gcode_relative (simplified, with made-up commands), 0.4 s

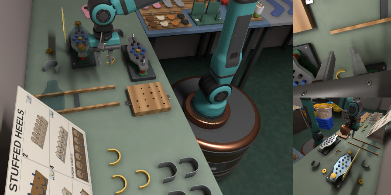R 548 -283 887, -1 0 -100, 86 -51 -1, 30. Camera 1024 349 1512, -53 -44 -72, -70 72 7

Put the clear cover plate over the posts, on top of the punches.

G91 G1 X88.6 Y-19.5 Z-0.1
